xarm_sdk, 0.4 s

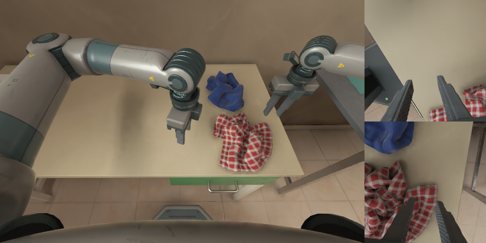R 526 -368 917, 0 0 -100, -4 -100 0, 41. L 401 -7 958, 2 0 -100, 94 -35 2, 47. Base. Head 0 55. Camera 127 -2 1423, 57 0 -82, 0 -100 0
right.set_servo_cartesian([526.4, -367.8, 916.6, 180.0, 0.0, -2.1])
right.set_gripper_position(272)
left.set_servo_cartesian([400.7, -6.6, 957.8, 178.8, -0.4, 69.5])
left.set_gripper_position(313)
base.move(0.0, 0.0, 0.0)
head.move(0.1, 54.9)

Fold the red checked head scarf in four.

right.set_servo_cartesian([526.8, -371.5, 898.7, 180.0, 0.0, -2.7])
left.set_servo_cartesian([379.1, -98.3, 930.9, 179.5, 0.0, 70.2])
head.move(0.2, 54.9)
